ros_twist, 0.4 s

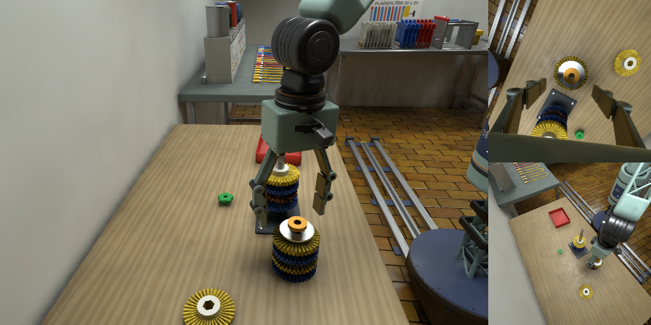R 817 446 132, 1 1 -100, 93 37 1, 122. Camera 876 1003 561, 6 -87 -49, -100 -6 -2

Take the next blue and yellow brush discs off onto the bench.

twist: {linear: {x: 0.046, y: -0.186, z: 0.090}, angular: {x: 0.37, y: 0.15, z: 0.00}}
gripper: {position: 0.125}
